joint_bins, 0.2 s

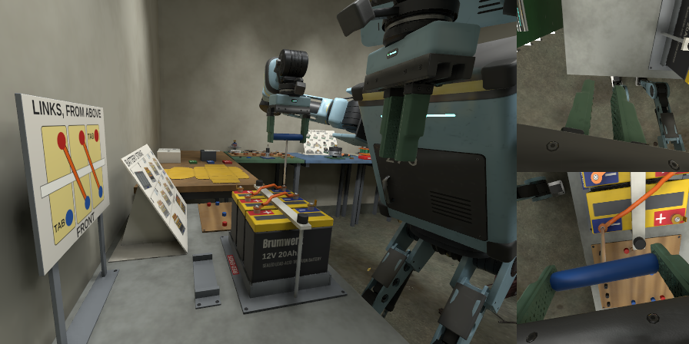R joints 133 59 -80 132 111 -102 -11, 356 -243 319, 0 0 -100, 100 -6 0, 99. L joints 136 40 -89 105 107 -99 47, 470 176 333, -1 0 -100, -34 -94 1, 20. Torso joints 395. Base. Camera 751 364 352, -44 -88 -19, -90 44 5

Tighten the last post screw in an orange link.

138 128 116 128 129 132 216 207 128 128 128 128 128 128 128 46 128 128 128 128
